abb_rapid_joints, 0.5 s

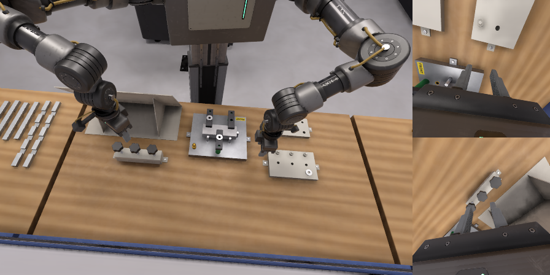R joints 109 54 -118 123 -74 2 -158, 430 -360 226, 0 0 -100, -71 -71 0, 40. L joints 90 18 -118 103 -63 -6 73, 471 145 99, 0 0 -100, 98 -19 0, 42. Torso joints 874. Base. Camera 811 -139 857, -47 8 -88, 11 99 3
T_ROB_R: MoveAbsJ [109.1,53.8,-117.9,123.0,-73.8,2.5,-158.2], vmax, fine, tool0;
T_ROB_R: g_MoveTo 39.9;
T_ROB_L: MoveAbsJ [89.7,17.9,-117.6,103.2,-62.9,-6.2,73.1], vmax, fine, tool0;
T_ROB_L: g_MoveTo 42.0;
Set_torso [873.7];
Set_base [0.0,0.0,0.0];

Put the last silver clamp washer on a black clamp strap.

T_ROB_R: MoveAbsJ [108.0,53.7,-118.2,122.6,-73.1,1.4,-158.6], vmax, fine, tool0;
T_ROB_L: MoveAbsJ [88.2,29.2,-121.3,91.7,-57.8,-2.5,51.6], vmax, fine, tool0;
Set_torso [881.8];
